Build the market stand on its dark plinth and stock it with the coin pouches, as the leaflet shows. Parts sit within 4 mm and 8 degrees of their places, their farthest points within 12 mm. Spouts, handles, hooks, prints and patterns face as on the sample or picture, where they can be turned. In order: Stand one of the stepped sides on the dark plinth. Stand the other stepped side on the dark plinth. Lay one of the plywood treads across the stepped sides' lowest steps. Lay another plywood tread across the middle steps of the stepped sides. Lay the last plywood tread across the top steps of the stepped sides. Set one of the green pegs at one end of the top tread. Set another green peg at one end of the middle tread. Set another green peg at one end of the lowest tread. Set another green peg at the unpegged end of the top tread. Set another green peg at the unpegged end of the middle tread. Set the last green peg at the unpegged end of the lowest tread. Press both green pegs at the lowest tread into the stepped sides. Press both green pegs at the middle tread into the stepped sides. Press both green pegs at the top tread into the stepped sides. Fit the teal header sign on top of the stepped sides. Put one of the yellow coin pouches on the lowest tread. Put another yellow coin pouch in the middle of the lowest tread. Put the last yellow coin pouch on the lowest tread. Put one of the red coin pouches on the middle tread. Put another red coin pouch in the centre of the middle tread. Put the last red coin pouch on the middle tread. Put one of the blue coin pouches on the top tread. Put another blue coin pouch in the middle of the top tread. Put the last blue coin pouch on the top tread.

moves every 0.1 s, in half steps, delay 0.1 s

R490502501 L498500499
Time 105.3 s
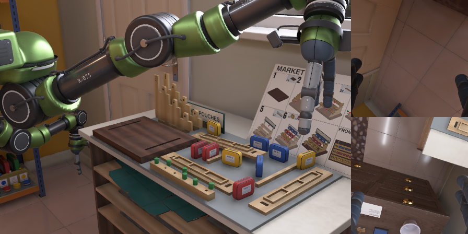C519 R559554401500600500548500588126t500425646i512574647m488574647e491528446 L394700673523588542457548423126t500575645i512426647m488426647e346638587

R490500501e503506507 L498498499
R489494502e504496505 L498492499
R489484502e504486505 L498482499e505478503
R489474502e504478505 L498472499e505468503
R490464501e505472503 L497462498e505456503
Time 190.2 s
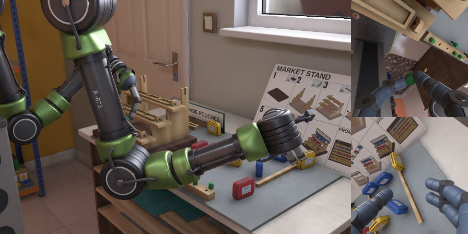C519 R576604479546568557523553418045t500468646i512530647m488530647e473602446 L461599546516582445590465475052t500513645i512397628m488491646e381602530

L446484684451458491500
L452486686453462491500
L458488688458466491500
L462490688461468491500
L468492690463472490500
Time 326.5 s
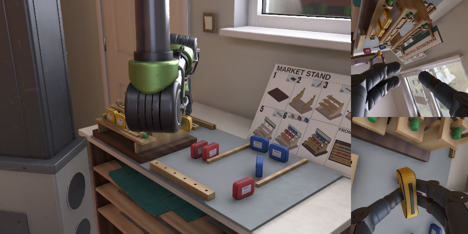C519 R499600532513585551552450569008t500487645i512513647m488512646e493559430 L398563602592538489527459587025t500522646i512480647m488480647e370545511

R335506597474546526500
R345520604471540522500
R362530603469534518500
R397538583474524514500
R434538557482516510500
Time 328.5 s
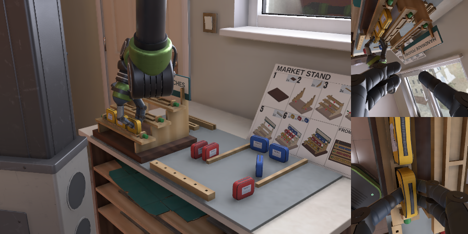C519 R466612556519597518574474562008t500487645i512513647m488511646e487553471 L397563602592538489527459587025t500522646i512480647m488480647e370545510

hold
hold
hold
R501498498
hold
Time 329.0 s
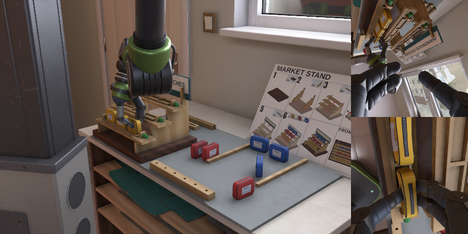C519 R466612555519597517573474563008t500487645i512513647m488511646e487552472 L398563602592538489527459587025t500522646i512480647m488480647e370545510

Rt500499500m500500501
Rt500497500i500502500m500503501
Rt500495500i500505500m500506500
Rt500495500i500506500m500506500
hold
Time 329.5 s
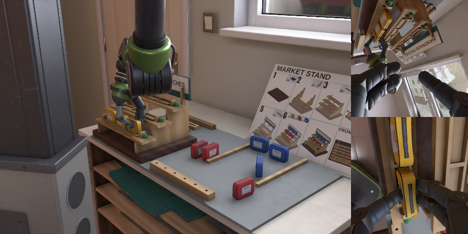C519 R466612556519597517573474563016t500482646i512516647m488516647e487552472 L398563602592538489527459587025t500522646i512480647m488480647e370545510

hold
hold
hold
hold
hold
R497474498t500497500i500502500m500503500
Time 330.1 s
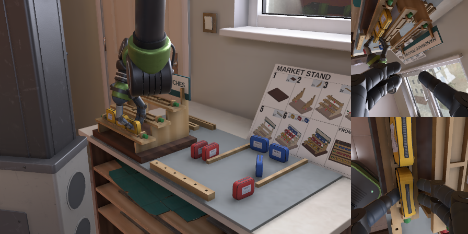C519 R466612556519597517573474563020t500481646i512519647m488518647e487552472 L398563602592538489527459587025t500522646i512480647m488480647e370545510

R496452495
R514446476502514501500
R542458451504532501500
R578476417506556502500
R605488392506570502500
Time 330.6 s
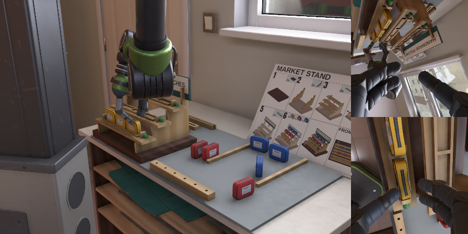C519 R470604550521596516581473552025t500478646i512520647m488521647e489555465 L397563602592538489527459587025t500522646i512480647m488480647e370545510

R623498375506580502500
R632504369505582503500
R633510367505584503500
R634512370502582504500
R634516370501582503500
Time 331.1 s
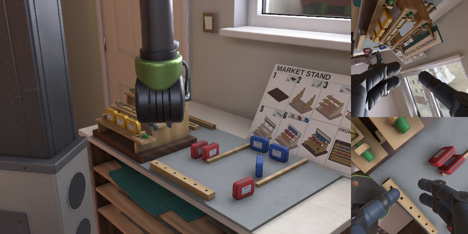C519 R496605525525597507597475501026t500478646i512520647m488521647e494559436 L398563602592538489527459587025t500522646i512480647m488480647e370545510

R634518370498582503500
R634522370498580503500
R634524370496580502500
R634528370494578501500
R632532372493576500500
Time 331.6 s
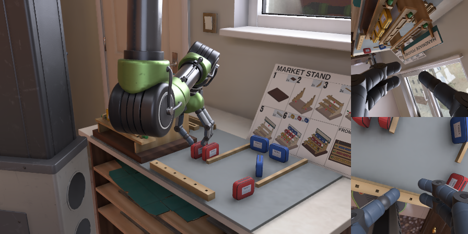C519 R519609503522597494586478455026t500478646i512520647m488521647e487557421 L398563602592538489527459587025t500522646i512480647m488480647e370545511

R628538378493574500500
R617544388491568499500
R589546412493552500500
R558542440494536498500
R531530468497520498500
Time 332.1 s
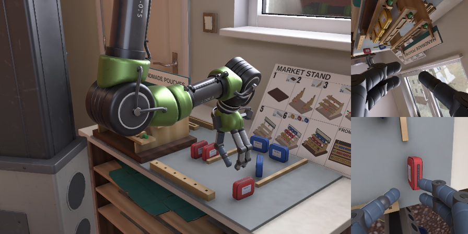C519 R542617480514597480556476421026t500478646i512520647m488521647e476556424 L398563602592538489527459587025t500522646i512480647m488480647e370545511

R515518484
hold
hold
hold
hold
R502518497500498500500
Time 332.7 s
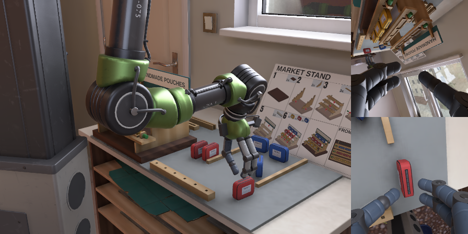C519 R543620478514597479553474419026t500478646i512520647m488521647e475556425 L398563602592538489527459587025t500522646i512480647m488480647e370545511

R502538494
R503554492499498502500
R503556492
R503540495
R502522497
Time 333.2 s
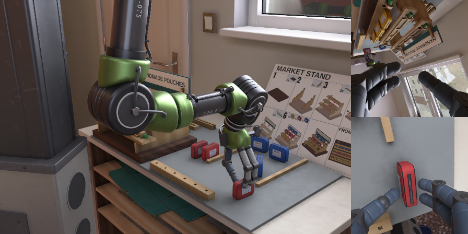C519 R544628477514597478554474420026t500478646i512520647m488521647e476556426 L398563602592538489527459587025t500522646i512480647m488480647e370545511

hold
hold
hold
R501502498t500505500i500495500m500495500
Ri500494500
R501502498t500505500m500494500
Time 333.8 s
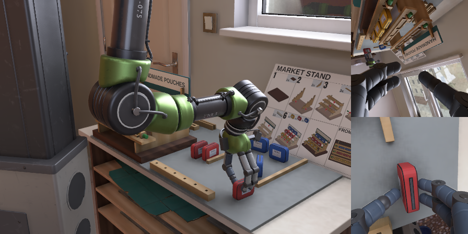C519 R544629477514597478554474420022t500480646i512519647m488519647e476556426 L398563602592538489527459587025t500522646i512480647m488480647e370545511

Rt500501499i500498499m500499499
Rt500505498i500496498m500496498
Rt500505498i500496498
Ri500496499m500496499
R499496497
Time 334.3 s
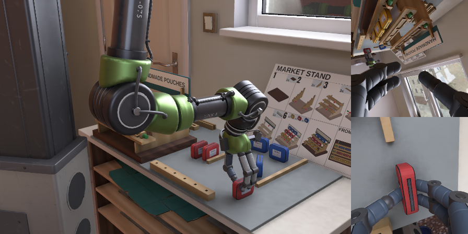C519 R544630477514597478554474420012t500485644i512514646m488514645e476557426 L398563602592538489527459587025t500522646i512480647m488480647e370545511

R498478499500498500500m500498500
R494454506500492500500
R474432533502480501500
R450420565502464501500
R426416597502452501500
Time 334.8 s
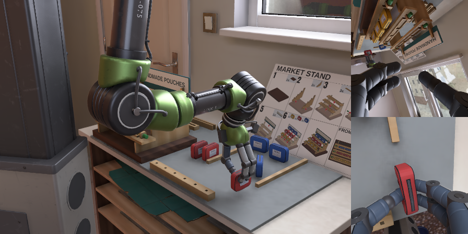C519 R541621482516597480561475425009t500486644i512512646m488513646e477556424 L398563602592538489527459587025t500522646i512480647m488480647e370545511

R411418616503446502500
R401422629503442502500
R396428635505440503500
R393436638505440503500
R391440639505440503500
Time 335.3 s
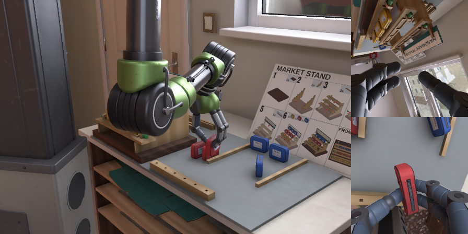C519 R523606507521597489585476453009t500486644i512512646m488513646e489558427 L398563602592538489527459587025t500522646i512480647m488480647e370545511

R390446641505440503500
R389450643507440504500
R389456643507440504500
R388460644507442504500
R388466644508442503500
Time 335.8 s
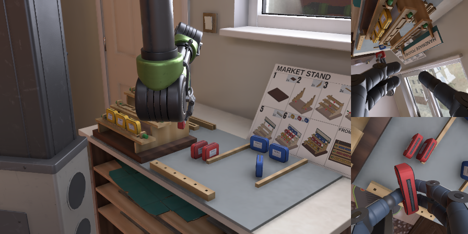C519 R502597535522598501597478489009t500486644i512512646m488513646e496558449 L398563602592538489527459587025t500522646i512480647m488480647e370545511

R388470644508442503500
R388478644509442501500
R388482644509442501500
R387490643509444501500
R387496643509444501500
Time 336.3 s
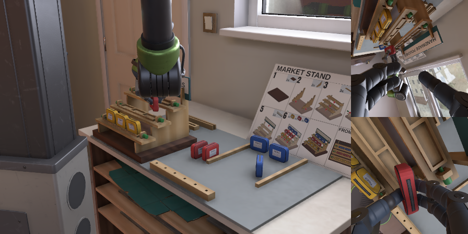C519 R480593565519597514594478526009t500486644i512512646m488513646e492551476 L398563602592538489527459587025t500522646i512480647m488480647e370545510

R389506640510444499500
R394514631510448499500
R415524604510454499500
R439528575507464500500
R466524540
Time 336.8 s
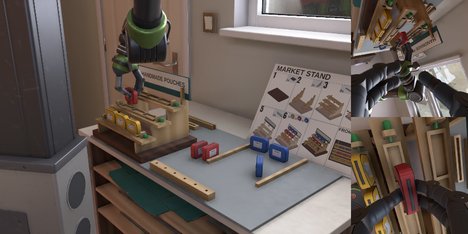C519 R460596589513596524580475554009t500486644i512512646m488513646e483535500 L397563602592538489527459587025t500522646i512480647m488480647e370545510

R486514517504488501500
hold
hold
hold
hold
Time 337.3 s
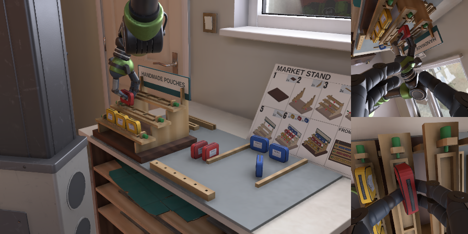C519 R458598592512596526577474558009t500486644i512512646m488513646e482533502 L398563602592538489527459587025t500522646i512480647m488480647e370545510

hold
hold
R503496495
hold
hold
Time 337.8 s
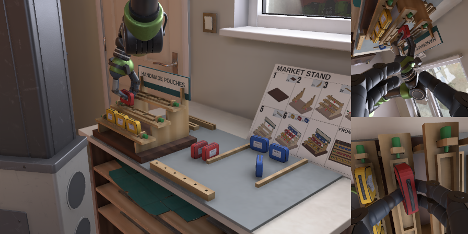C519 R458598592512596526577474558009t500486644i512512646m488513646e482533502 L397563602592538489527459587025t500522646i512480647m488480647e370545510

hold
hold
R502502497503504499500
R502508497505508496500
R502514497505508496500
R501518498501506496500
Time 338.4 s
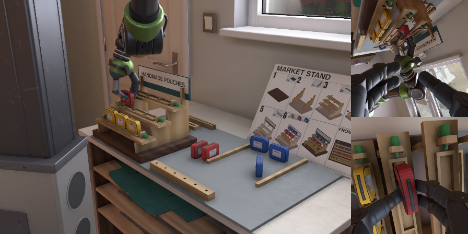C519 R459600592514595527579472555009t500486644i512512646m488513646e482534501 L398563602592538489527459587025t500522646i512480647m488480647e370545510

R498518503491504489500
R493514507480502482500
R494506506480500482500
hold
hold
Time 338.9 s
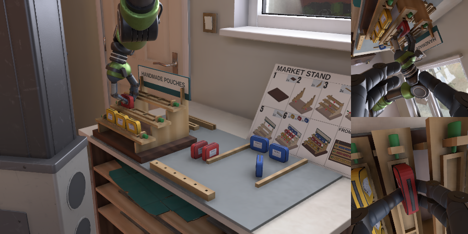C519 R458602593523596519577471557009t500486644i512512646m488513646e478524510 L397563602592538489527459587025t500522646i512480647m488480647e370545510

hold
hold
hold
hold
hold
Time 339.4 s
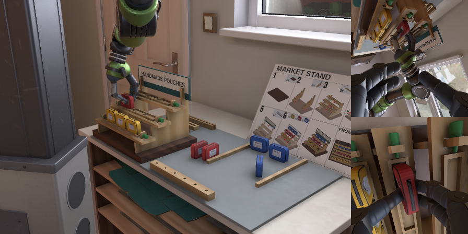C519 R458602593523596518577471557009t500486644i512512646m488513646e477523510 L398563602592538489527459587025t500522646i512480647m488480647e370545510

Rt500501500
Rt500498501i500503501m500502501
Rt500495501i500505501m500505501
Rt500495501i500506501m500505501
hold
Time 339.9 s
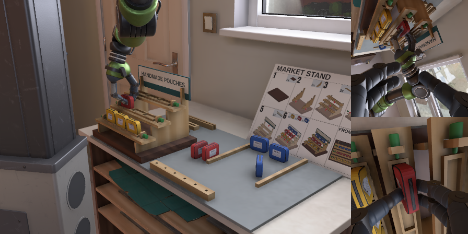C519 R458602593523596518577471557014t500483645i512515646m488515646e477523510 L397563602592538489527459587025t500522646i512480647m488480647e370545510

Rm500502500
hold
hold
R497474498497502501500t500497500i500503500m500503500
R496452495500500500500
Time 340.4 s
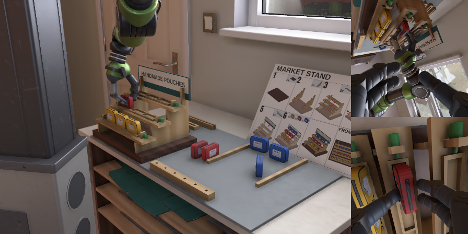C519 R458602593523596518577471557021t500480645i512518647m488518647e477523510 L398563602592538489527459587025t500522646i512480647m488480647e370545510

R500442481507492500500
R512450460514480500500
R529466431523466498500
R548480405529456495500
R564494384533446493500
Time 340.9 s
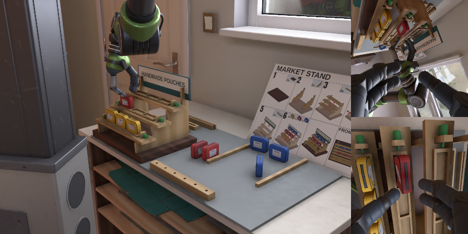C519 R460593586520593530568464564026t500478645i512521647m488521647e481539495 L397563602592538489527459587025t500522646i512480647m488480647e370545510

R582504368537436488500
R596512357536428485500
R610520355533422479500
R619524356526420474500
R628530364520420473500
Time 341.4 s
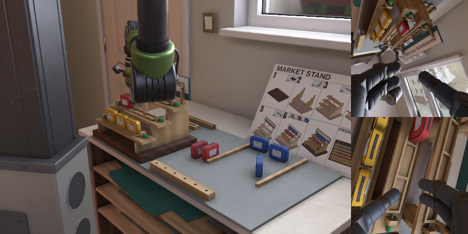C519 R478595561507581558529443577026t500478645i512521647m488521647e491557458 L398563602592538489527459587025t500522646i512480647m488480647e370545510

R633534374513420470500
R640542386506422468500
R645546399502424468500
R651556413495426468500
R654562429489430469500
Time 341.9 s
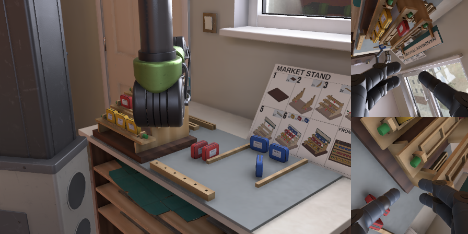C519 R505603540490578562476438575026t500478645i512521647m488521647e493559433 L398563602592538489527459587025t500522646i512480647m488480647e370545511

R648572449485438471500
R634574468485448476500
R598568486486462481500
R563556499490476486500
R532536502
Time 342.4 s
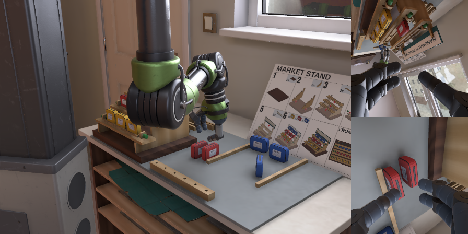C519 R527616533483584551444449566026t500478645i512521647m488521647e493559436 L398563602592538489527459587025t500522646i512480647m488480647e370545511

hold
hold
hold
R500500500500500500500
hold
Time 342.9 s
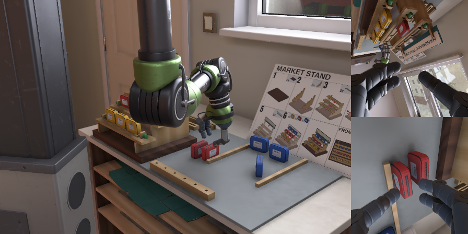C519 R529619533484586549441452565026t500478645i512521647m488521647e494559438 L398563602592538489527459587025t500522646i512480647m488480647e370545510

R502504501
R501520506502498501500
R501538513
R501550517
R501552517502498501500
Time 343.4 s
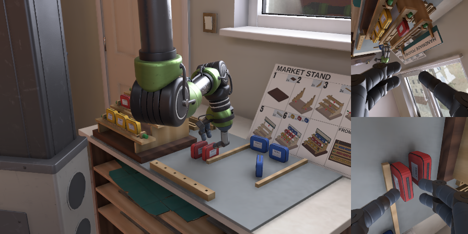C519 R529623535483586549441451564026t500478645i512521647m488521647e494559439 L398563602592538489527459587025t500522646i512480647m488480647e370545511

R501538513
hold
hold
hold
hold
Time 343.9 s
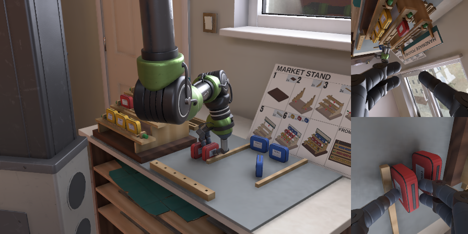C519 R529629537482585549440451563026t500478645i512521647m488521647e496559442 L398563602592538489527459587025t500522646i512480647m488480647e370545510

hold
hold
R501500498
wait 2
R499500497i500499500m500499500
Rt500505500i500494500m500495500
R499502497
Ri500494500m500495500
Ri500499500m500498500
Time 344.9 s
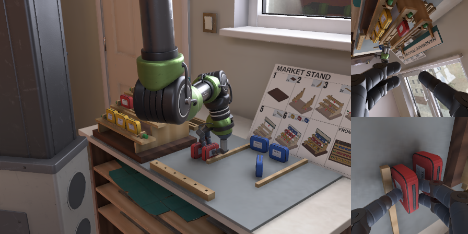C519 R529629537482585549440451563018t500481645i512517647m488517647e496559442 L398563602592538489527459587025t500522646i512480647m488480647e370545510

Rt500504499i500497499m500497499
Rt500505499i500496499m500496499
hold
R501496498
R501478498500502500500t500503499i500497499m500497499
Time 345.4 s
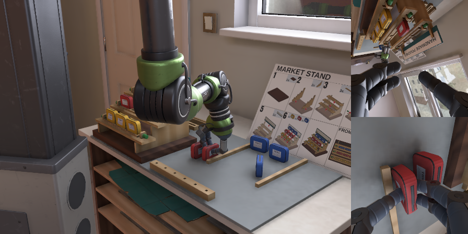C519 R529629537482585549440451563010t500485645i512513646m488514646e496559442 L398563602592538489527459587025t500522646i512480647m488480647e370545510

R499454497503506499500
R486420493509522501500
R467392492518538502500
R436372496526558505500
R407368503531574508500
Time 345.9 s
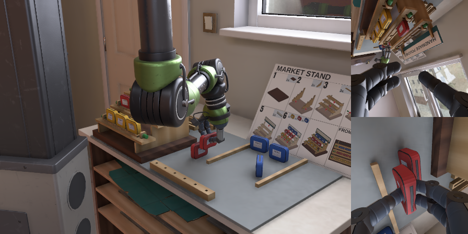C519 R525614537491581558452446569008t500486645i512511646m488512646e493559435 L398563602592538489527459587025t500522646i512480647m488480647e370545510

R380380515532584514500
R364400528530588520500
R353422545523588527500
R348442560515588532500
R343462579505588537500
